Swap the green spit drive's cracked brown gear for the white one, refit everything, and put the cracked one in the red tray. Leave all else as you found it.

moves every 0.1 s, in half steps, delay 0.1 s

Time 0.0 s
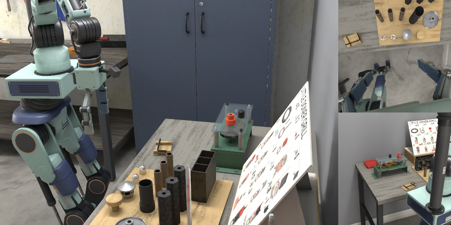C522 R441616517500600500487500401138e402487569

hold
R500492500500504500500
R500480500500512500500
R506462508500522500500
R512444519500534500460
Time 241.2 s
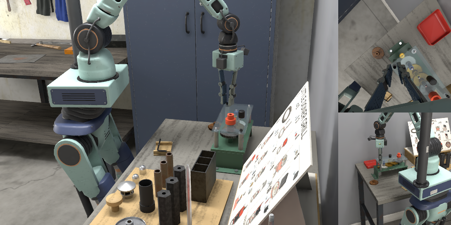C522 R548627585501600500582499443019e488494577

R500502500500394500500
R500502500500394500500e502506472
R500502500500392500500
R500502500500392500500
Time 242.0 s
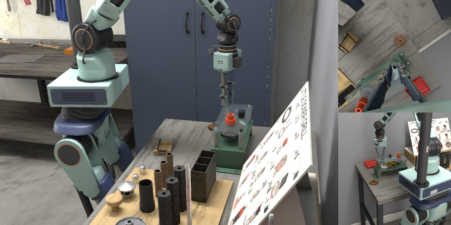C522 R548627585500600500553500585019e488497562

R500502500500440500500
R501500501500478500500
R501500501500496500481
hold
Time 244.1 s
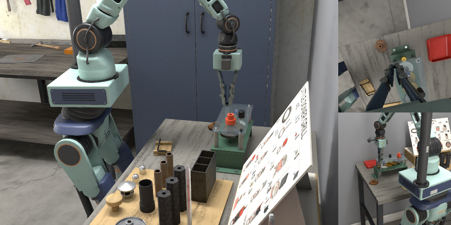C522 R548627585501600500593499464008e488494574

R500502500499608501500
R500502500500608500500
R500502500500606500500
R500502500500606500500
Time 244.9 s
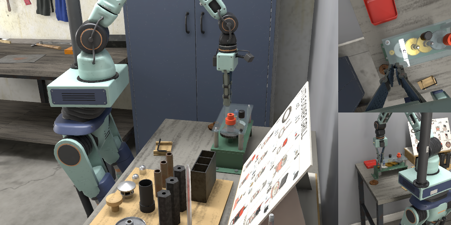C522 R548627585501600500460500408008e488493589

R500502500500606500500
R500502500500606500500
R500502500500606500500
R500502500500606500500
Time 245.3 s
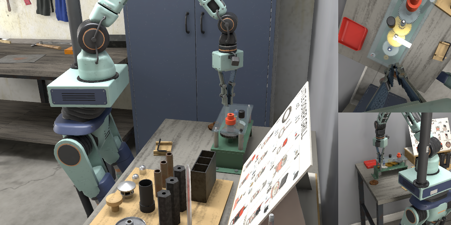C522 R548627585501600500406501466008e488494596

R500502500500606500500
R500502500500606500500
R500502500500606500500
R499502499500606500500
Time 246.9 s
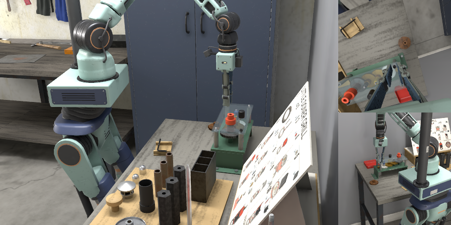C522 R548627586501600500536499593018e488503619

R499490501
R497478506500496500523
R490472526500490497500e469484518
R480476550500488497500e457488540
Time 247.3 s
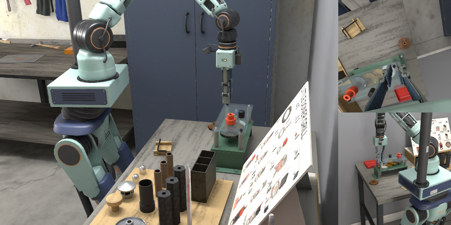C522 R548624587501600500534499594021e487501619

R473490576498484496500e449488546
R469508589498484496500e451496550
R474538574498484496500e472514550
R482566552498482496500e500526535
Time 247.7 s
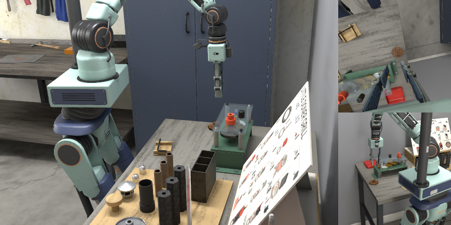C522 R542624603505600500523499597042e476499629

R491582524498484496500
R497582506498486496500
R499562499500490497500
R500538500501494499500
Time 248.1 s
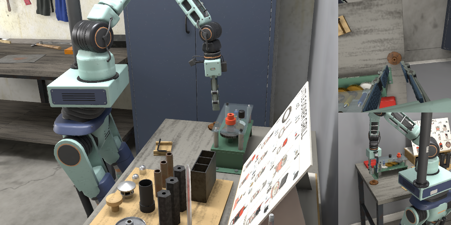C522 R540641608508600499512500599042e480506634

R500518500
R500506500
hold
hold
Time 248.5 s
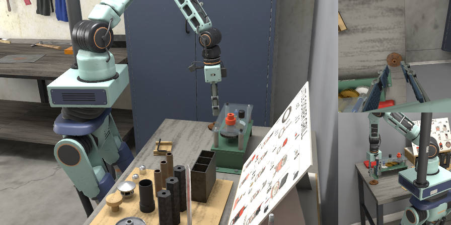C522 R540644608508600500510500599042e483508633

hold
R500514500
R500530500
R501546499
R500552500
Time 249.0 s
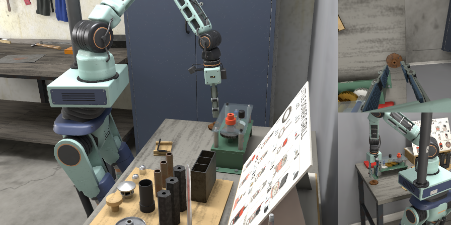C522 R540647608508600499510500599042e485510633

R500546500
R500532500
R500516500
R500506500500500500460
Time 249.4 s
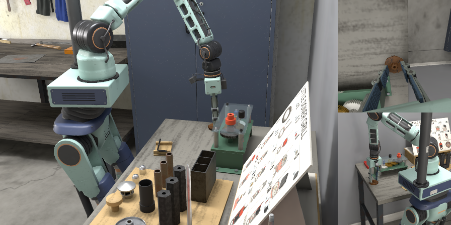C522 R540657608508600499511500599042e491515632

R500502500500500500460
R500502500500500500460
hold
hold
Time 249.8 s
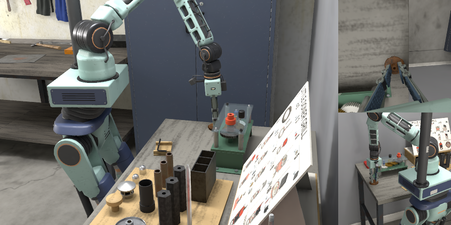C522 R540658608508600499510500599020e492516632

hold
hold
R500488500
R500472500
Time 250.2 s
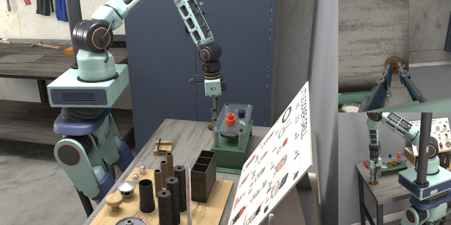C522 R540658608508600499511500599019e492516632

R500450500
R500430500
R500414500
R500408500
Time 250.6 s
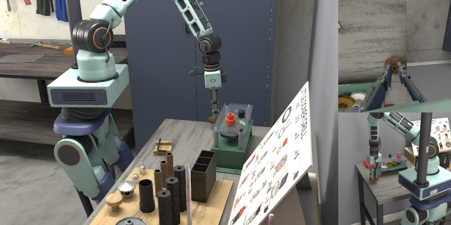C522 R540647608508600500511499599019e485509632

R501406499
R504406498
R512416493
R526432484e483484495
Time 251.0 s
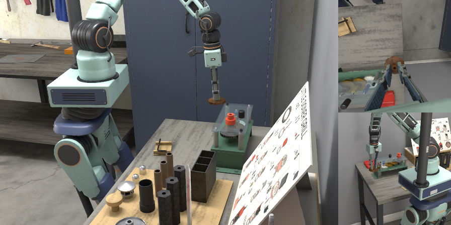C522 R540627608508600500511499599020e474499631

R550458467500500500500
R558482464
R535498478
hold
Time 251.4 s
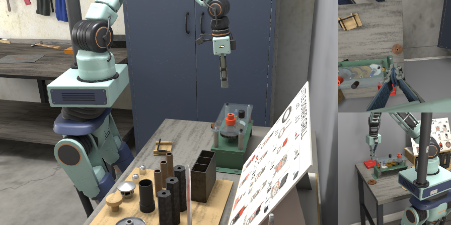C522 R549617602508600500511499599000e476498629

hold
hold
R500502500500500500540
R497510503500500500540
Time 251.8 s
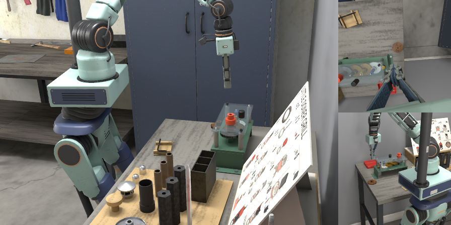C522 R550617601508600500511499599000e477499629

R493520507500500500540
R491540513500500500532
R485558519
R481570523
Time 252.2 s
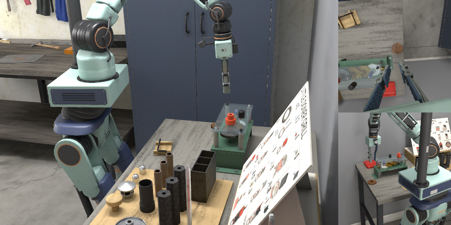C522 R549621603508600500511499599037e478500630

R480574525
R481572523
R482564522
R488544516
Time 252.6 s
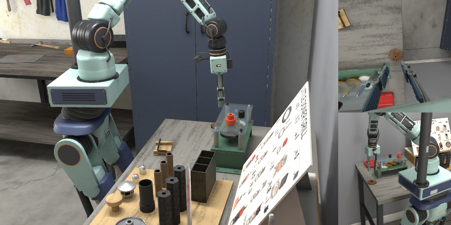C522 R545637608508600500510500599042e482506633

R492526509
R497512503
hold
hold
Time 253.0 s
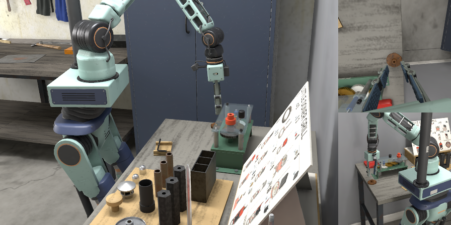C522 R543644610508600500511500599042e484509634

hold
hold
R500514500
R501530499
R501544499
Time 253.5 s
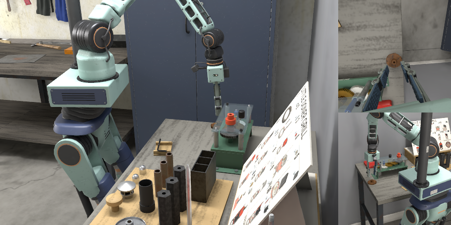C522 R543646610508600500511499599042e485510634

R501552499
R500546500
R501532499
R500516500
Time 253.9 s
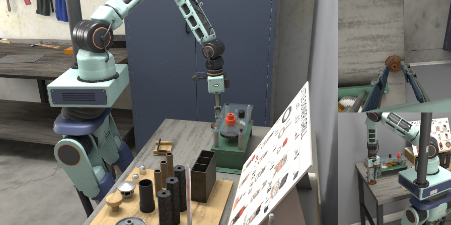C522 R543656610508600500511500599042e490516634

R500504500500500500460
R499502501500500500460
R500502500500500500460
R500502500
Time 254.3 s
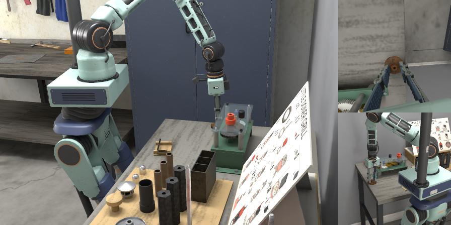C522 R543658610508600500510500599026e492517633

hold
hold
hold
hold
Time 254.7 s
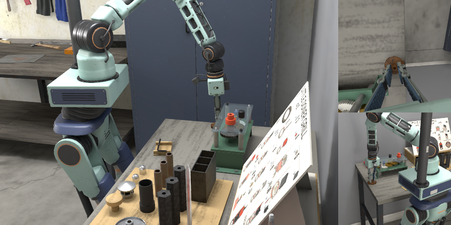C522 R543658610508600500511500599019e492517633

R500488500
R500470500
R500444500
R501422499
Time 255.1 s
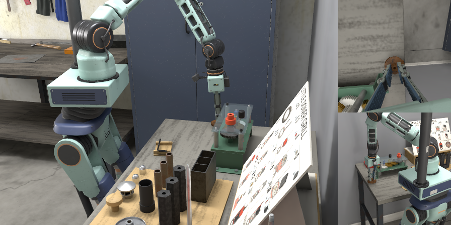C522 R543653610508600500510499599019e490515634

R501408499
R503404497
R507400496e449458499
R512402493e457464496
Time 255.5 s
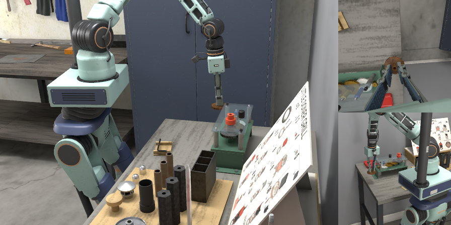C522 R544633610508600500510499599019e480505633

R526418481e480476489
R544440467
R565468454
R580490444
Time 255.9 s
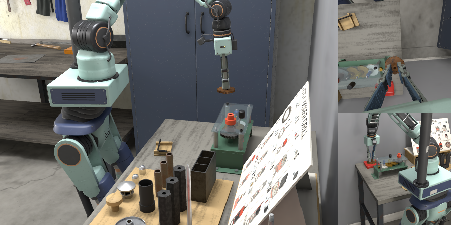C522 R551617604508600500511500599019e475499631

R587500439
R588500438
R587500439
R587502439
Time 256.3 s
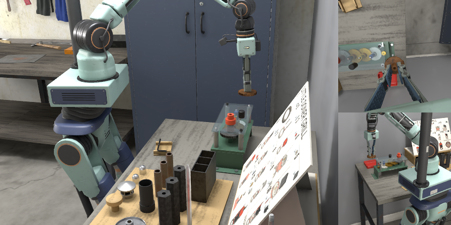C522 R570616591507600500511500599019e490508624

R587508439
R584518439
R579536442
R573556448
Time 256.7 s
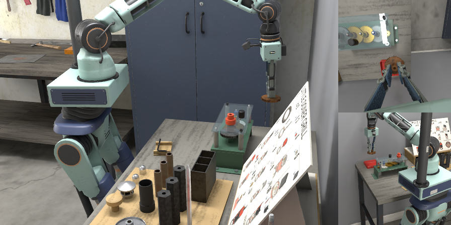C522 R588619578507600499510500599019e505520613

R566568455
R560576460
R543578472
R526576484
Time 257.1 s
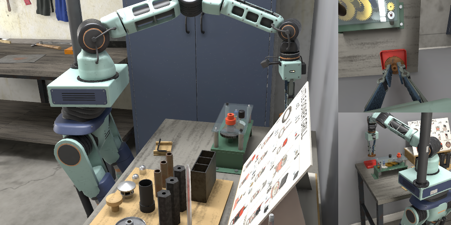C522 R602634568507600499511500599019e517539599

R514556494
R504536498
R501516501
R499506501
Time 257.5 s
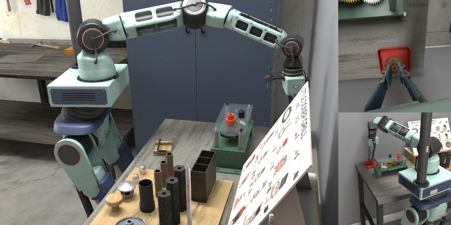C522 R604645566508600499510500599019e520549594

hold
hold
hold
R500514500
R500528500
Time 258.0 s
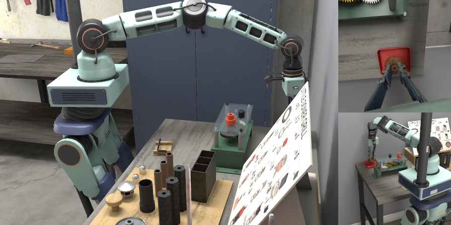C522 R604645567508600499510500599019e520549595

R500538500
R501540501
R500538500
R500528500e500520503
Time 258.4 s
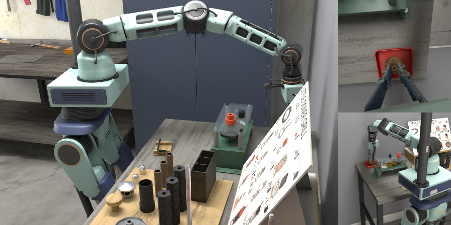C522 R605653567508600499510500599019e521554594

R500514500e500514506
R500506500500500500518
R500502500
hold
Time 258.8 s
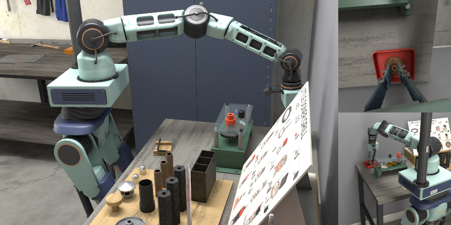C522 R605657567508600499510500599021e521557594

hold
hold
hold
R500488500
R500472500
